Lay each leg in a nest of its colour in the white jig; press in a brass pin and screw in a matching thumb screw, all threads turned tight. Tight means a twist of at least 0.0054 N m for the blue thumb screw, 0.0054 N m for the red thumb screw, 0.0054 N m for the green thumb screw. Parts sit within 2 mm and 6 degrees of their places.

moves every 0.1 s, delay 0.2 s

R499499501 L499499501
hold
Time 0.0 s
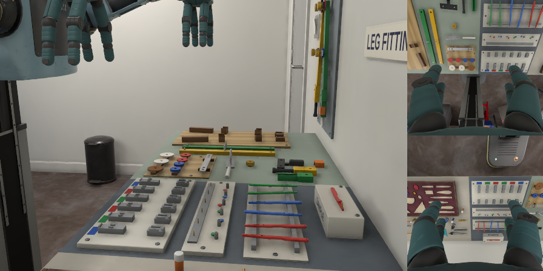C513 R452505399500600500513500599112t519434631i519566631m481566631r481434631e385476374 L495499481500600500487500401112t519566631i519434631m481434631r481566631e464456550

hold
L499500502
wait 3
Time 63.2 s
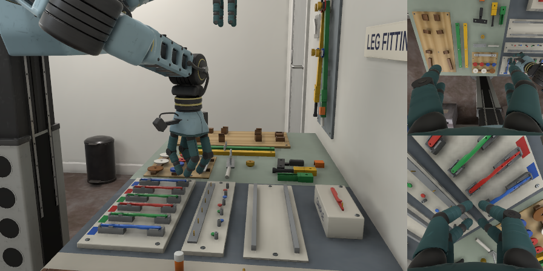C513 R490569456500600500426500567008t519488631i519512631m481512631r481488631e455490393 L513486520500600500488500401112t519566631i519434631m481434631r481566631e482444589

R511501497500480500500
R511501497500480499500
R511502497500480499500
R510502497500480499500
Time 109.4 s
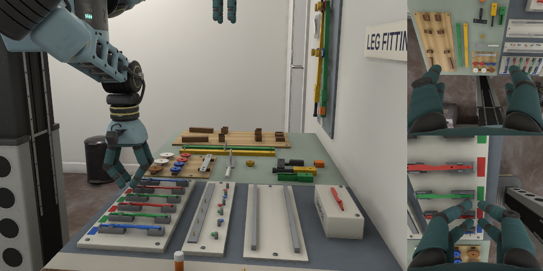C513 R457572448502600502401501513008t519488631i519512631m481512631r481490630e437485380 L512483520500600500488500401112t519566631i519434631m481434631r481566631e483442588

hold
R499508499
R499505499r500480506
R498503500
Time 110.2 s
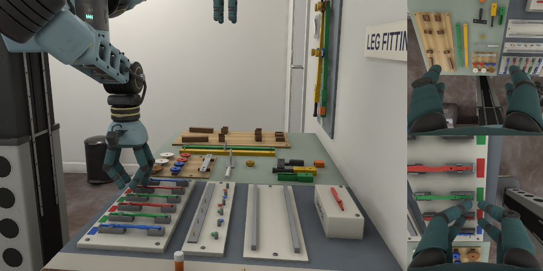C513 R457572448500600500401500513008t519488631i519512631m481512631r481474636e438485381 L513483519500600500488500401112t519566631i519434631m481434631r481566631e482442588

R517491492r500510496
R531492486e504486497
R544495480
R552498477
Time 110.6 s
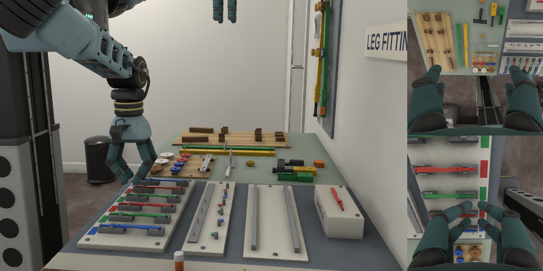C513 R462569446500600500401500513008t519488631i519512631m481512631r481486631e438483380 L512483519500600500488500401112t519566631i519434631m481434631r481566631e482442588

R557501475r500501500
R557504475
R556506475
R550509477
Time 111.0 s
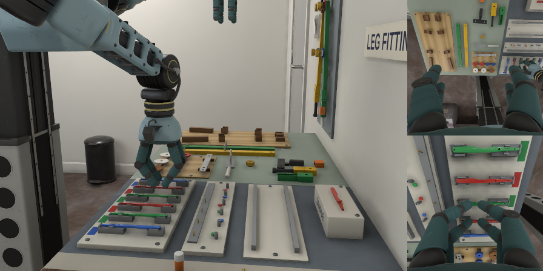C513 R483570437499600500401499513008t519488631i519512631m481512631r481487631e442480381 L513483519500600500488500401112t519566631i519434631m481434631r481566631e482442588

R543512481
R528515488
R515516494
R504513498
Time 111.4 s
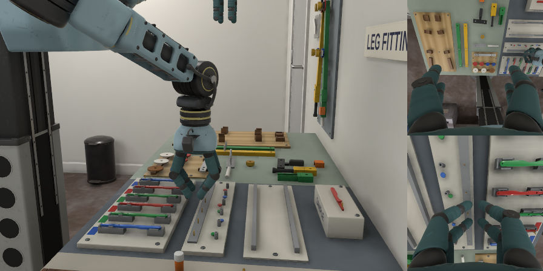C513 R497574431499600500401499513008t519488631i519512631m481512631r481488631e448481385 L513483519500600500488500401112t519566631i519434631m481434631r481566631e482442589

R500507499
hold
hold
hold
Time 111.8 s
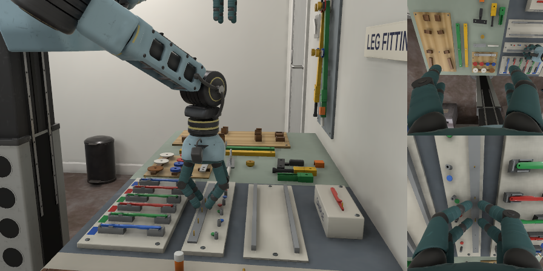C513 R498576430500600500401500513008t519488631i519512631m481512631r481488631e448483386 L512483519500600500488500401112t519566631i519434631m481434631r481566631e482442589

R499501501 L499500501
R499502501
hold
hold
R499500501
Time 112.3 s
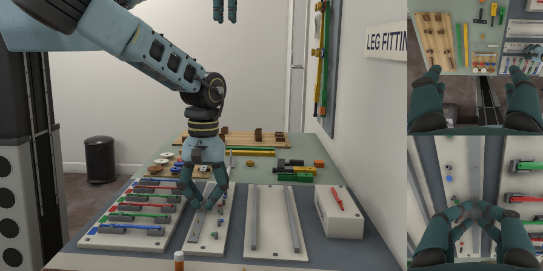C513 R498577430500600500401500513008t519488631i519512631m481512631r481488631e449483386 L513483520500600500488500401112t519566631i519434631m481434631r481566631e482442589

hold
hold
hold
R499499501500499500500
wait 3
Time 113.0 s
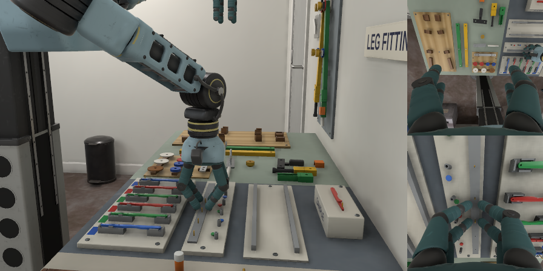C513 R498577430500600500401500513008t519488631i519512631m481512631r481488631e449483386 L513483520500600500488500401112t519566631i519434631m481434631r481566631e482442589

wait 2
Rt500504500i500496500m500496500r500505500
hold
Rt500504500i500496500m500496500r500505500
Rt500504500i500496500m500496500r500505500
Rt500504500i500496500m500496500r500504500
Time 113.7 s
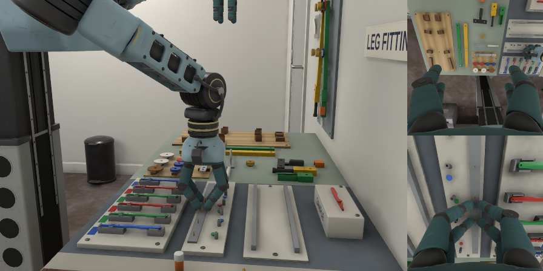C513 R498577430500600500401500513002t519491631i519509631m481509631r481491631e449483386 L513483520500600500488500401112t519566631i519434631m481434631r481566631e482442589

Rt500501500i500499500m500499500r500502499
Rt500501499i500497498m500498498r500503498
hold
hold
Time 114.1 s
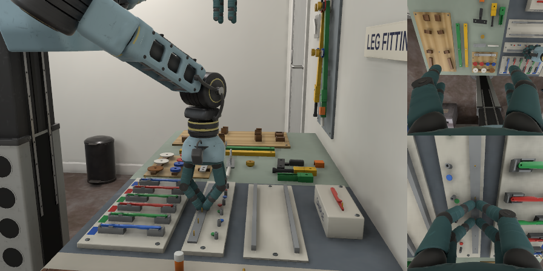C513 R498577430500600500401500513000t519493631i519508631m481508631r481492631e449483386 L513483520500600500488500401112t519566631i519434631m481434631r481566631e482442589

hold
hold
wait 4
R499498501e503495501 L499498501
R499496501 L499496501
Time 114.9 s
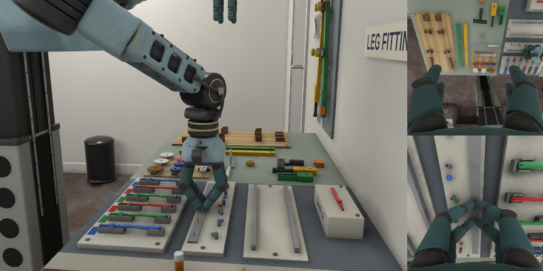C513 R498577430500600500401500513000t519492631i519508631m481508630r481492631e449483386 L513483520500600500488500401112t519566631i519434631m481434631r481566631e482442589

R499495501 L499495501
Ri500498500m500498500 L498497500
R499498500
Rr500503499
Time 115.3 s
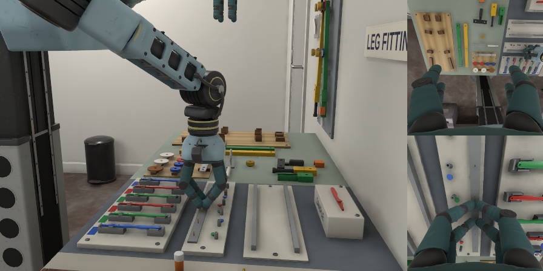C513 R498576431500600500401500513000t519493631i519507630m481508630r481493631e449482386 L513482520500600500488500401112t519566631i519434631m481434631r481566631e482441589

hold
hold
R495492501500502500500
R488485502500505500500
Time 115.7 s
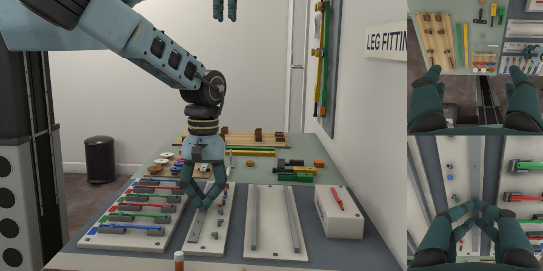C513 R498576430500600500401500513000t519493631i519507631m481508631r481493631e449482386 L513482519500600500488500401112t519566631i519434631m481434631r481566631e482441588

R472482504500511500500
R455484506500517500500
R440489508500523500500
R433494510500527500500
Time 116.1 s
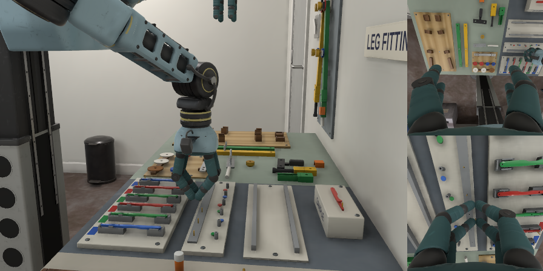C513 R488570432500600500404500526000t519493631i519507631m481508631r481493631e444480382 L513482519500600500488500401112t519566631i519434631m481434631r481566631e482441588

R434498510501527501500
R440502510501524501500
R454506508500518501500
R467509506500513501500e491501498
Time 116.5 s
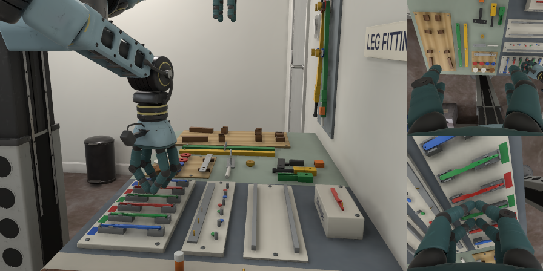C513 R468570434500600500414500551000t519493631i519507631m481508631r481493631e432479377 L512482519500600500488500401112t519566631i519434631m481434631r481566631e482441588

R482507504
hold
R497501501
hold
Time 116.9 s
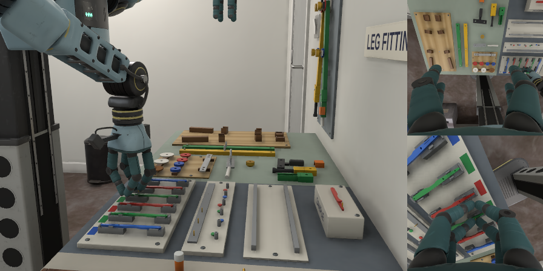C513 R460572436500600500420500561000t519493631i519507631m481508631r481493631e430480376 L513482519500600500488500401112t519566631i519434631m481434631r481566631e483441588

hold
R499501500
R498502500
R498503500
R498502501
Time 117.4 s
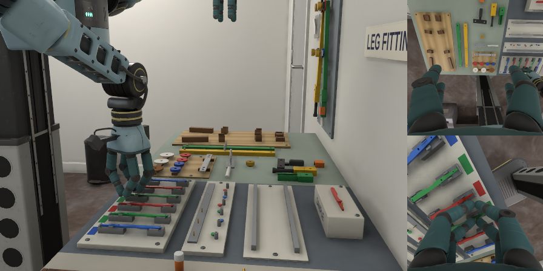C513 R460573435500600500420499561000t519493631i519507631m481508631r481493631e429480376 L512482519500600500488500401112t519566631i519434631m481434631r481566631e482441588

hold
R498501502
hold
R498500502
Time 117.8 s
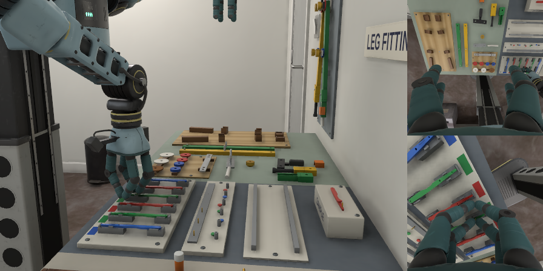C513 R460573436500600500420499561000t519493631i519507631m481508631r481493631e430480377 L512482519500600500488500401112t519566631i519434631m481434631r481566631e482441588

R498500501
R497500502
hold
R497500502500499500500
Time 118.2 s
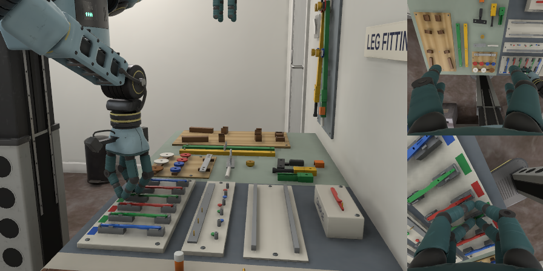C513 R459573436500600500420499561000t519493631i519507631m481508631r481493631e430480377 L513482519500600500488500401112t519566631i519434631m481434631r481566631e482441588

R499500500500493500500
R499499499500486500500
R500499499500481500500
R500500499500479499500
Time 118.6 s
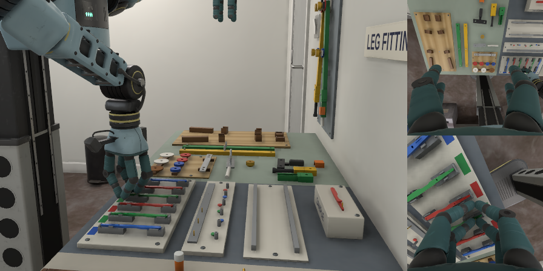C513 R459574436499600500416499555000t519493631i519507631m481508631r481493631e430480377 L512482519500600500488500401112t519566631i519434631m481434631r481566631e482441588

R501500499500478499500
R501500499500478500500
R501500499500478500500
R500500500500479500500
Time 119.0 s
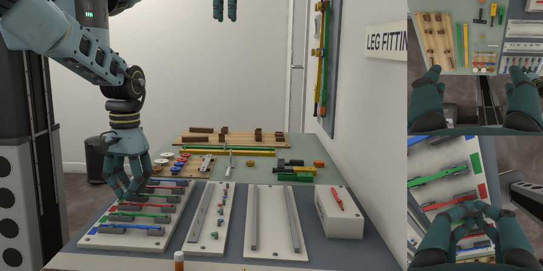C513 R459574436500600501405500532000t519493631i519507631m481508631r481493631e430480377 L512482519500600500488500401112t519566631i519434631m481434631r481566631e482441588

R499500500500485500500
hold
hold
R498499501
